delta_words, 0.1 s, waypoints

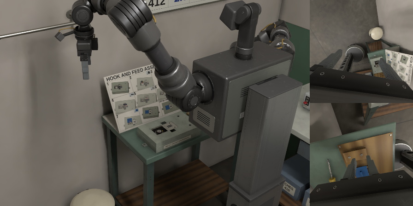R 449 1102 1917, 0 100 0, 57 0 -82, 30. L -236 621 1269, 0 100 0, -9 0 100, 110. Base. Camera 1169, 1 52 86, 100 -2 0

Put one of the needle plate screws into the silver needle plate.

R down 12 cw 1 close 12 L left 1 near 1 B500500500
